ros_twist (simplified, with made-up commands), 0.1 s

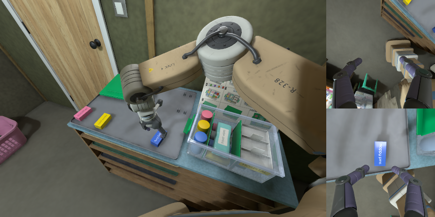R 423 -92 108, 13 -16 -98, -77 -64 0, 53, tips 0 -35 146, 0 34 147. L 368 351 384, 0 0 -100, 0 -100 0, 91, tips 0 54 146, 0 -53 147. Base. Head -18 46. Camera 97 -22 601, 66 -22 -72, -31 -95 0

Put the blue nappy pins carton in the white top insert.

right_twist: {linear: {x: -0.002, y: 0.007, z: -0.108}, angular: {x: 0.00, y: 0.00, z: 0.00}}
right_gripper: {position: 0.054}
right_thumb: {thumb_x: 0.000, thumb_y: 0.000, thumb_z: 0.000}
right_index: {index_x: 0.000, index_y: 0.000, index_z: 0.000}
left_twist: {linear: {x: 0.000, y: -0.003, z: 0.001}, angular: {x: 0.00, y: 0.00, z: 0.00}}
left_gripper: {position: 0.092}
left_thumb: {thumb_x: 0.000, thumb_y: 0.000, thumb_z: 0.000}
left_index: {index_x: 0.000, index_y: 0.000, index_z: 0.000}
cmd_vel: {linear: {x: 0.000, y: 0.000}, angular: {z: 0.00}}
head: {pan: 0.00, tilt: 0.00}
